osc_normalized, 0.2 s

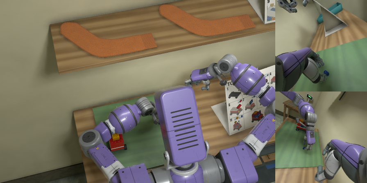R 519 -237 1012, 0 0 -100, 50 87 0, 25, tips 16 19 106, 16 74 108, 6 43 74, -10 40 66. L 510 -64 835, 0 0 -100, -44 90 0, 30, tips 15 -25 124, 24 -69 126, 6 -70 125, -10 -40 66. Base. Camera -371 313 2361, 57 -16 -81, -28 -96 0

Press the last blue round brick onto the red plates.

[0.000, 0.000, 0.000, 0.000, 0.000, 0.000, 0.48, 0.000, 0.000, 0.000, 0.000, 0.000, 0.000, 0.000, 0.000, 0.000, 0.000, 0.000, 0.000, -0.006, 0.000, -0.100, 0.000, 0.000, 0.000, 0.48, 0.000, -0.010, 0.001, 0.000, 0.011, 0.002, -0.005, -0.002, 0.002, 0.000, 0.005, -0.006, 0.000, 0.000, 0.000]
